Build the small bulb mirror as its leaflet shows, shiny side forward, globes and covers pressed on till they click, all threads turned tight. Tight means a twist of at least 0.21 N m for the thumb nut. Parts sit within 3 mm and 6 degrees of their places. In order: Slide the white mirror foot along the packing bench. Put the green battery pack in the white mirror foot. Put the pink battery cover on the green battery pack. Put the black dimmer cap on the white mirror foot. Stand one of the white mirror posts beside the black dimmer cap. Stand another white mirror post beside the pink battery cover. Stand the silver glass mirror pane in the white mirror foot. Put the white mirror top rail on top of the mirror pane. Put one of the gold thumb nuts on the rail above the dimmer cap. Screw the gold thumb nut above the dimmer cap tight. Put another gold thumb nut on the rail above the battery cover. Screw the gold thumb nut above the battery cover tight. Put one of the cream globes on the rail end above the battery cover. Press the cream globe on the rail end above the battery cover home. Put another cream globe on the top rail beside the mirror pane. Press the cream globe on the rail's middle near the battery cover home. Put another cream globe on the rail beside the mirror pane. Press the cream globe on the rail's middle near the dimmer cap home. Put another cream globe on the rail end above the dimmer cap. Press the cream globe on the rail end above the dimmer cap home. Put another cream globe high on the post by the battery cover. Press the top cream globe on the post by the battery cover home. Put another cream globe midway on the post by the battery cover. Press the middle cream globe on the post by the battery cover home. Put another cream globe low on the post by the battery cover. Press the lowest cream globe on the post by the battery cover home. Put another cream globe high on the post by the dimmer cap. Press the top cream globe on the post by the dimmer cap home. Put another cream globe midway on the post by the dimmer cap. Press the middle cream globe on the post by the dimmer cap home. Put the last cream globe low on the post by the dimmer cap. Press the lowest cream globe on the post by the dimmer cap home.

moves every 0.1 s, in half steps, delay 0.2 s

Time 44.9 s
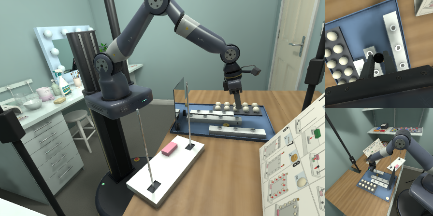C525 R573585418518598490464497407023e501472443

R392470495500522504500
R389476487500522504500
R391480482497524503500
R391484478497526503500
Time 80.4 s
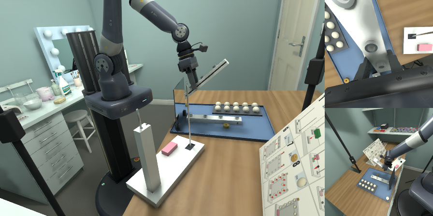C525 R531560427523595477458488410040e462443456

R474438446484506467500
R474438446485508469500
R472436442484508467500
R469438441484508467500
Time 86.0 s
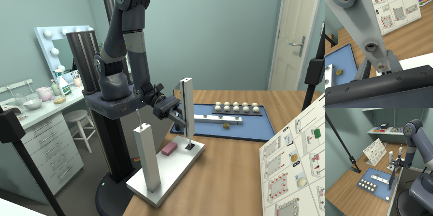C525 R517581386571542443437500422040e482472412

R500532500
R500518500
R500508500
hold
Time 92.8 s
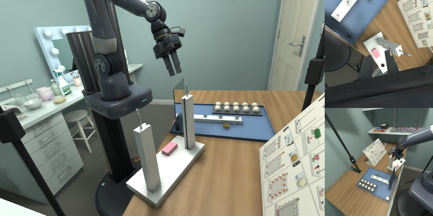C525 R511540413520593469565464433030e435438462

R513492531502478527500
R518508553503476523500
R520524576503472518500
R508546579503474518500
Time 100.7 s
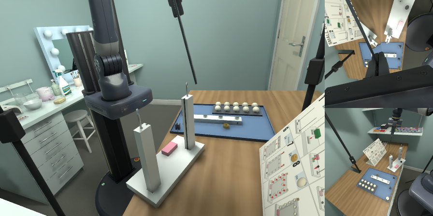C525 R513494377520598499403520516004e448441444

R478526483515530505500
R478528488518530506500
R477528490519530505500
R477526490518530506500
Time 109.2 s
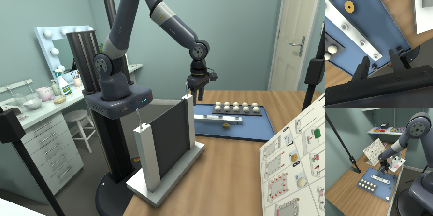C525 R534582431493600506435500424047e485457444

R556552520497466493500
R555548514495470493500
R551540503496476491500
R536528498497484493500
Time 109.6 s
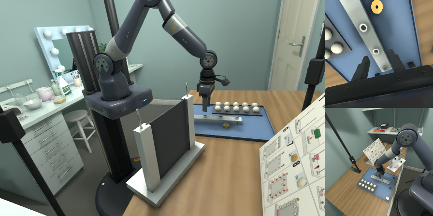C525 R546594436495600502457500410047e497467447

R516512496498492496500
R504502498
hold
hold
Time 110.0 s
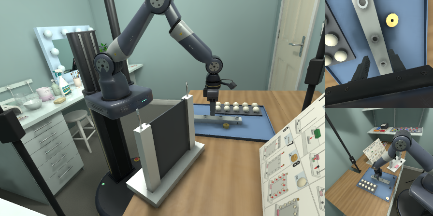C525 R553600436499600500467500406047e503473447

hold
hold
hold
R497496497
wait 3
R496518500499500498500
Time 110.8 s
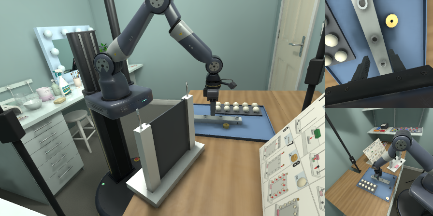C525 R553599436499600500466500406047e503473447

R496536500
R498540501
R500534500
R497518499
R496506500
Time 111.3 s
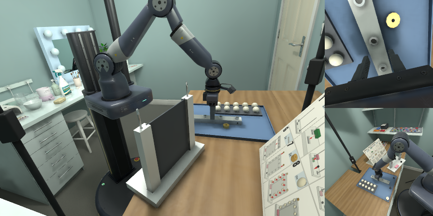C525 R553606436500600500466500406047e505477447

hold
hold
R497498499500500500460
R497498499500500500460
R497498499500500500460
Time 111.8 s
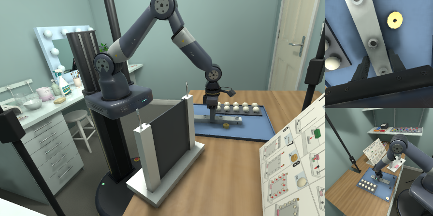C525 R553608436500600500466500406047e506479446

R498498501500500500460
hold
hold
hold
hold
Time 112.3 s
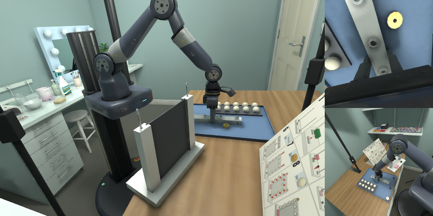C525 R553608436500600500466500406040e506479446

R497468499
R495440498
R480436498498492494500
R464446495494484490500
R452454489490478487500
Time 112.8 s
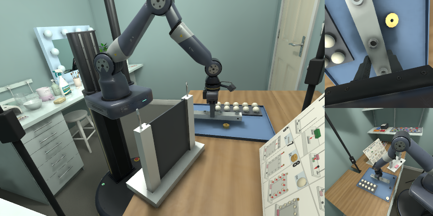C525 R552600436500600500467500406040e504475447

R451458486489474485500
R452460483489472483500
R453458480486472482500
R457456479483474481500
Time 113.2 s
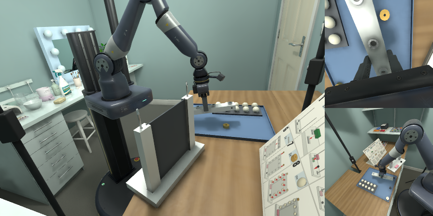C525 R542591433512599494484496401040e493462448

R460454475483476481500
R461454473483478481500
R460452471483478479500
R462452470480480478500
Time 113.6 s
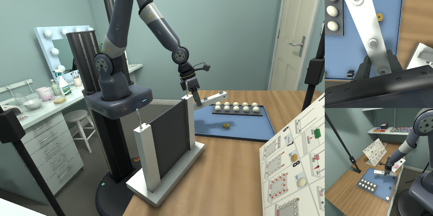C525 R533581428529595486503485401040e479452449

R465452467478482479500
R466450464476482479500
R465450462476484479500
R466448460475488480500
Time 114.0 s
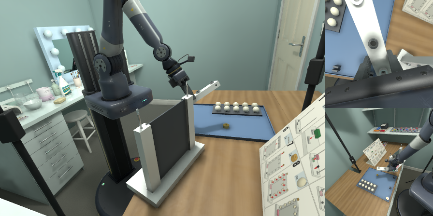C525 R526571421547586479514469406040e466445449

R468448459473490481500
R467448457471490482500
R469450456469492482500
R471450456469494482500
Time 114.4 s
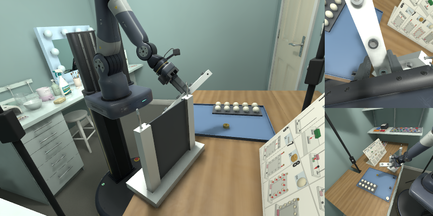C525 R519560413562572469517449416040e454441450

R470452454468494485500
R470452454467496488500
R471452451467498488500
R472452449467498488500
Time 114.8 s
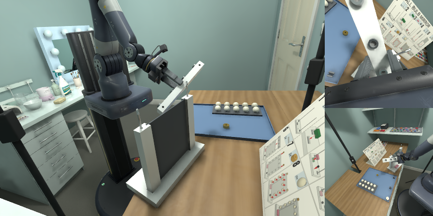C525 R513549403572555457514428432040e446440451

R472456449465498488500
R472458447464500491500
R474460446465502493500
R475462443465502493500
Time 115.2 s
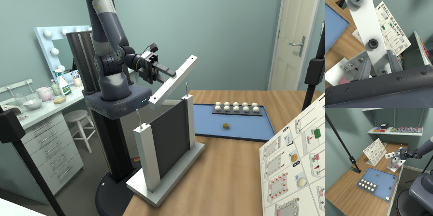C525 R507539392577536447508412453040e443439449

R475466439465502493500
R477476434465502495500
R478486431465502495500
R483502438470500495500
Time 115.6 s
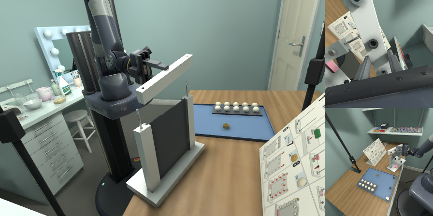C525 R501532379578516439503403478040e444441441

R489514446475498497500
R493512468487500499500
R497504488495500498500
R498498501497500499500
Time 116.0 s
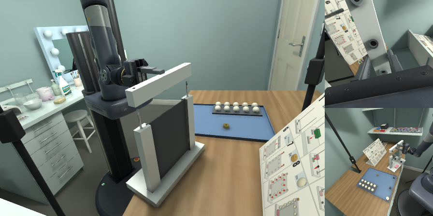C525 R499533366578502438501400498040e446449423

R498500501
hold
hold
hold
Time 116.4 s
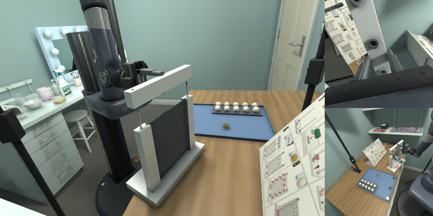C525 R498533365578501438500400500040e446450420

hold
hold
R501498502
hold
R501500502
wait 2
R500514500
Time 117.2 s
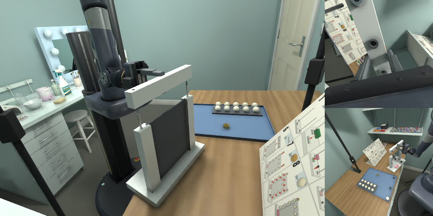C525 R499533366578501438500400500040e447450420

R500526500
R499520498
R500506500500500500500
hold
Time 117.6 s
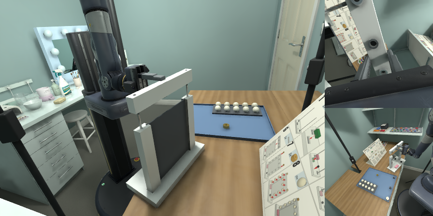C525 R499537365578501437500400500040e448453416

hold
R498518501
R500536500
R499542498500500500500
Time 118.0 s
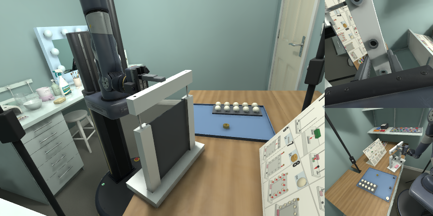C525 R499538365578501437501400500040e448453415

R500540500
R500534500
R500526500
R500512500
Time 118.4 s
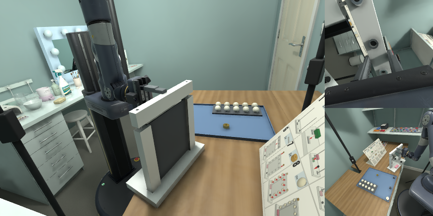C525 R499547365578501437501400499040e451461406

hold
hold
R501502502501500502510
R501502502501500502507
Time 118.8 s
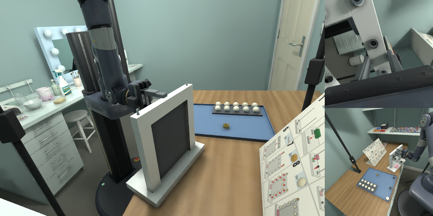C525 R499549365578500437500400500040e453464403

hold
hold
hold
hold
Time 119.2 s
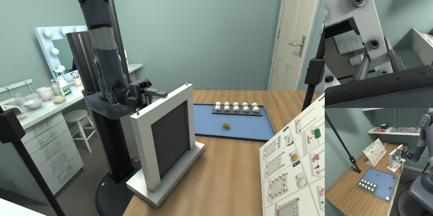C525 R499549365578501437501400500047e453464403

R484500513
R456500535
R454510551506500504500
R478532557515498511500
R506546556521494519500
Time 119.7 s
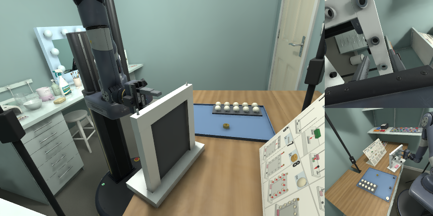C525 R493550370578502437502400499047e450464402

R521544550521492526500
R528538547517490530500
R532534547513486531500
R537534548512484530492
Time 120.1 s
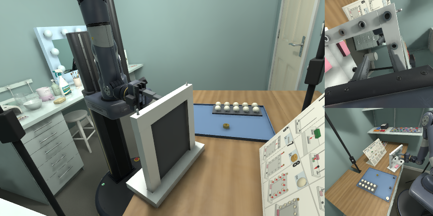C525 R495559382578523442518403485047e451462404

R541532548510484530500
R543530547508484531500
R545530546507482532500
R548532547507482532500
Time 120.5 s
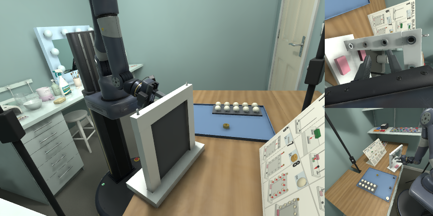C525 R503566392576546454542411481039e458456416

R550530549506482530500
R551530546506482530500
R553532545507482532500
R558532546507484534500
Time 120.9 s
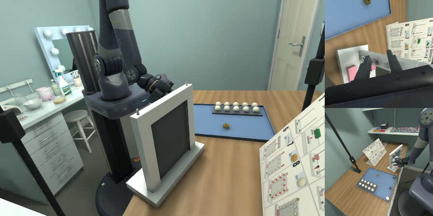C525 R514573403569564466564424485039e465452428

R559532545507488534500
R561532544507490534500
R563534543509490533500
R565534538509494533500
